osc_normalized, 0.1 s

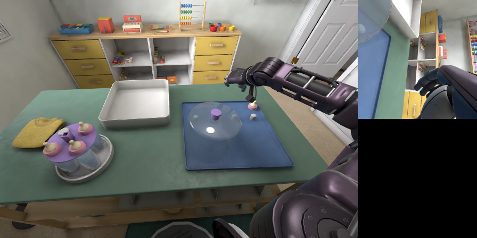R 499 -465 191, 29 -53 -80, 89 45 2, 51, tips 13 7 105, 18 71 105, 3 71 105, -11 71 102, -23 73 91. Base. Head -24 47. Camera 123 -35 546, 62 -27 -73, -40 -92 0

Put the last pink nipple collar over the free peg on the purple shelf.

[-0.009, -0.141, -0.057, 0.011, 0.011, -0.072, -0.27, 0.000, 0.000, 0.000, 0.000, 0.000, 0.000, 0.000, 0.000, 0.000, 0.000, 0.000, 0.000, 0.000, 0.000, 0.000, 0.000, 0.000, 0.000, 0.000, 0.000]
